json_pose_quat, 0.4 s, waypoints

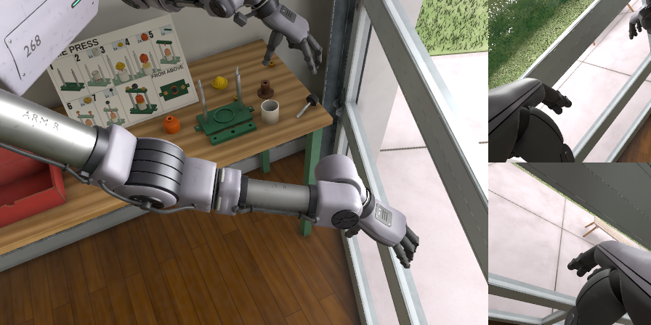R 622 23 184, 0 0 -100, 100 0 0, 96, tips 15 -12 123, 26 105 124, 5 106 125, -16 106 122, -40 102 103. L 363 347 355, 0 0 -100, -100 0 0, 96, tips 15 12 123, 26 -105 124, 5 -106 125, -11 -40 66, -27 -37 60. Base. Camera 518 -443 961, -23 60 -77, 96 27 -7
{"right": {"position": [0.622, 0.023, 0.184], "rotation": [0.000, -0.707, -0.707, 0.000], "gripper": 0.096, "thumb": [0.015, -0.012, 0.123], "index": [0.026, 0.105, 0.124], "middle": [0.005, 0.106, 0.125], "ring": [-0.016, 0.106, 0.122], "little": [-0.040, 0.102, 0.103]}, "left": {"position": [0.363, 0.347, 0.355], "rotation": [0.000, 0.707, -0.707, 0.000], "gripper": 0.096, "thumb": [0.015, 0.012, 0.123], "index": [0.026, -0.105, 0.124], "middle": [0.005, -0.106, 0.125], "ring": [-0.011, -0.040, 0.066], "little": [-0.027, -0.037, 0.060]}, "base": [0.000, 0.000, 0.000]}

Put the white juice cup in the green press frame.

{"left": {"position": [0.343, 0.380, 0.306], "rotation": [-0.013, 0.832, -0.555, -0.019], "thumb": [0.015, 0.010, 0.124], "index": [0.026, -0.104, 0.125], "middle": [0.005, -0.104, 0.125], "ring": [-0.011, -0.039, 0.067]}}
